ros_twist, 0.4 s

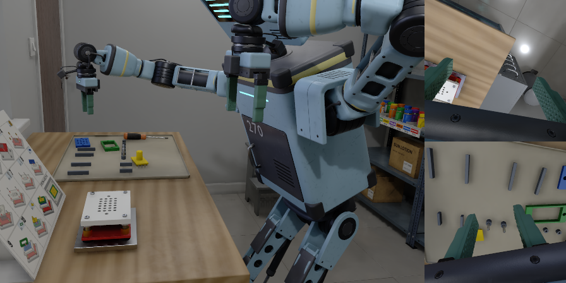R 565 -502 198, -1 1 -100, 18 -98 -1, 49. L 330 275 338, 0 0 -100, 0 100 0, 110. Base. Camera 723 1002 491, -39 -88 -26, -92 39 5

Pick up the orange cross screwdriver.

right_twist: {linear: {x: 0.000, y: 0.000, z: 0.000}, angular: {x: 0.00, y: 0.00, z: 0.00}}
right_gripper: {position: 0.049}
left_twist: {linear: {x: 0.000, y: 0.000, z: 0.000}, angular: {x: 0.00, y: 0.00, z: 0.00}}
left_gripper: {position: 0.110}
cmd_vel: {linear: {x: -0.002, y: -0.026}, angular: {z: -0.149}}
